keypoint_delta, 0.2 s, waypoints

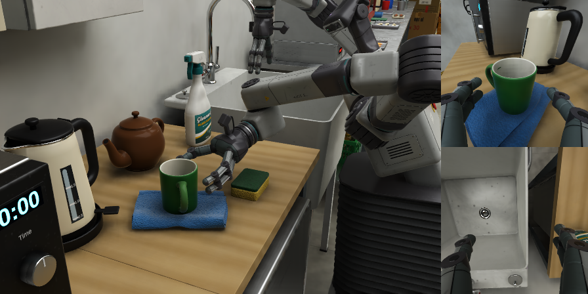R 135 311 1379, 0 100 0, -42 0 -91, 126, tips 0 -75 146, 12 74 147, -12 74 147. L -61 421 818, -73 30 -62, -64 2 77, 108, tips 0 63 145, 12 -62 147, -12 -62 147. Camera 501, 0 40 92, 100 0 0

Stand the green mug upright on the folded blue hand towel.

R500500500500500500500500500 L520473517499500500499500500t500500500i500499500m500500500
